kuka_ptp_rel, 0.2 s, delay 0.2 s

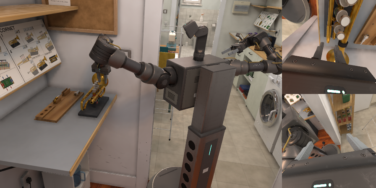R joints 88 124 -42 125 -61 77 -92, 197 -427 302, 32 81 -49, 87 -46 -18, 110. L joints 7 118 3 122 -68 29 84, 372 495 155, 19 -14 -97, 72 70 4, 34. Torso joints 715. Base. Camera -888 944 699, 78 -46 -43, -49 -87 5

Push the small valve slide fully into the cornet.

R: PTP_REL {A1 -0.29, A2 0.25, A3 -0.17, A4 -0.23, A5 -0.19, A6 0.16, A7 -0.72}
L: PTP_REL {A1 -3.86, A2 3.45, A3 -3.93, A4 -8.95, A5 1.36, A6 2.85, A7 -29.29}
L: GRIP(45.8)
SET_base({forward 0.1, left 0.0, turn_left -0.04})
